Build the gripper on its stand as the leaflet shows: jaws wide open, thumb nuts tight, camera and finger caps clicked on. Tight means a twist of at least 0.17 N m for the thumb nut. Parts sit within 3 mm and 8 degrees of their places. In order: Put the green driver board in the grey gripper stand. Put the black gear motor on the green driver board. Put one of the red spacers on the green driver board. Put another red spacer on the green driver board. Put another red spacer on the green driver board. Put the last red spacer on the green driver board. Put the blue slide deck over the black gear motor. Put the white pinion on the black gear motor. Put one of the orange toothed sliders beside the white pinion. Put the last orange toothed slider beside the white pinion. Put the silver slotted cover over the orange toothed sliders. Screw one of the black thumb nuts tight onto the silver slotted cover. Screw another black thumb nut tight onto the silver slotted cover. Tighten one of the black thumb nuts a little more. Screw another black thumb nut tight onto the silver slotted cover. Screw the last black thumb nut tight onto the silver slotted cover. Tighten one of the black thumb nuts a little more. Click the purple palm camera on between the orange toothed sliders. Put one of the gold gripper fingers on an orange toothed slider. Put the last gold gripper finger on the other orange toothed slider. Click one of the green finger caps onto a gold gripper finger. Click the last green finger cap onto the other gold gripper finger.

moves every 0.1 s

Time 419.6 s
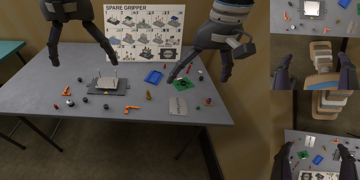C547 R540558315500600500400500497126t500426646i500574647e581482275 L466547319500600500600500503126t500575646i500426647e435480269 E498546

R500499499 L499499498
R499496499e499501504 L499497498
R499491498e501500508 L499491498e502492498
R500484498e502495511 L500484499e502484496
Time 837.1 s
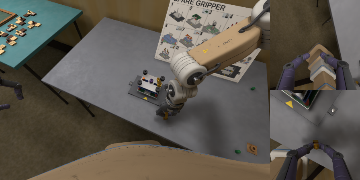C560 R534644299500600500599500511007t500491645i500514646e573539312 L393601296500600500567500574029t500523646i500478646e364515255 E495560

hold
R492491505500511500500
R482482512500524500500
R475476516500532500500
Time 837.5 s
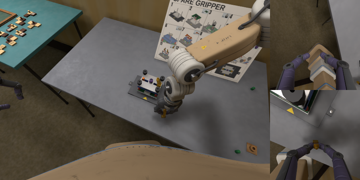C560 R530640301500600500600500495007t500491645i500514646e571537313 L393601296500600500568500574029t500523646i500478646e363515255 E495560

R474475518500535500500
R474474520500536500500t500522488i500465478
R475473521500537500500
R477473522501536500500
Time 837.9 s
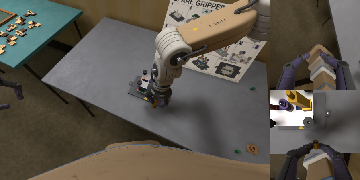C560 R519630310500600499585500447007t500491645i500513646e565533313 L393601296500600500567500574029t500523646i500478646e364515255 E495560

R479473524501536500500
R481474526500536500500e482488497
R483474528500537500500e480482496
R486474530501537500500e480482495
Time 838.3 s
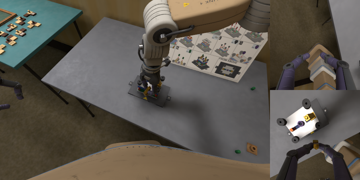C561 R511620321500600500546500411006t500491645i500513646e558527311 L393601296500600500567500574029t500523646i500478646e364514255 E495560

R490475531501536500500e483484495
R494477534501536501500e481487494
R496481536501536501500
R497496533500536500500
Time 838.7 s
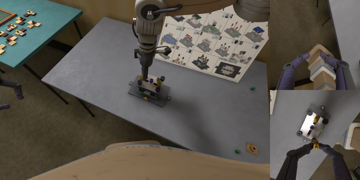C560 R507611335500600500496500400006t500491645i500513646e552521309 L393600296500600500567500574029t500523646i500478646e364514255 E495560

R498510528500534500500
R500518516501526500500
R501519506502517500500
R502512500501508500500
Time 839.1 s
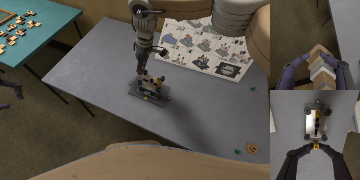C561 R507617343500600500458500409006t500491645i500513646e545529308 L393600296500600500567500574029t500523646i500478646e364514255 E495560

hold
R501500498501500500500
hold
hold
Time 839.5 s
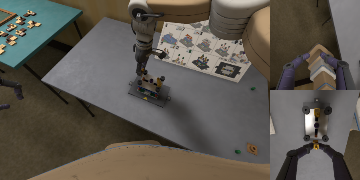C561 R506618343500600501456501410006t500491645i500513646e545530308 L393600296500600500567500574029t500523646i500478646e364514255 E495560

hold
R502498498
hold
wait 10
R507500495498501502500
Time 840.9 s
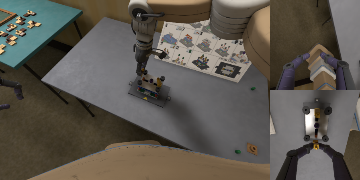C561 R506618343500600501457500410006t500491645i500513646e545530309 L393600296500600500567500574029t500523646i500478646e364514255 E495560

R512502493497502504500
R513504493498503504500
R511504494499502503500
R506502496499501502500
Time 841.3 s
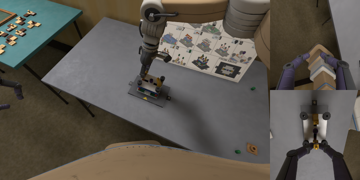C561 R510620341495600498454496411006t500491645i500513646e553531311 L393600296500600500568500574029t500523646i500478646e364514255 E495560

hold
hold
hold
hold
R502501499
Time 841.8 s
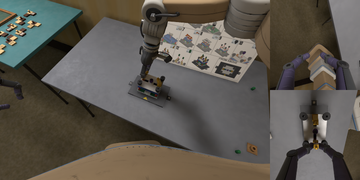C561 R511620341495600497454495411006t500491645i500513646e554531311 L393600296500600500567500574029t500523646i500478646e364514255 E495560

R502503499
R501505498
R501505498
R501504499
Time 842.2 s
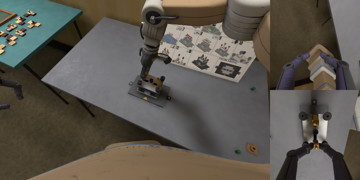C561 R511622341495600497454495411006t500491645i500513646e554532311 L393600296500600500567500574029t500523646i500478646e364514255 E495560

R502504499
R502503498
R501503498
hold
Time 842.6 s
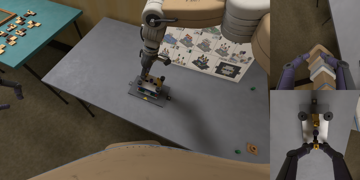C561 R511624341495600497454495412006t500491645i500513646e554534311 L393600296500600500567500574029t500523646i500478646e364514255 E495560

R501500499
hold
hold
R500499499
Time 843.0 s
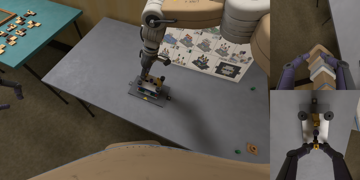C561 R511625341495600497454495411006t500491645i500513646e553534311 L393600296500600500567500574029t500523646i500478646e364514255 E495560

R499499499
R499499499
hold
hold
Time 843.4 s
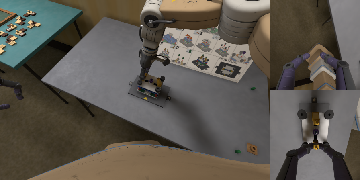C561 R510625341495600497454495411006t500491645i500513646e552534311 L393600296500600500567500574029t500523646i500478646e364514255 E495560

hold
Rt500511495i500480491
Rt500499500i500499500
Rt500498500i500502500
Rt500497500i500504500
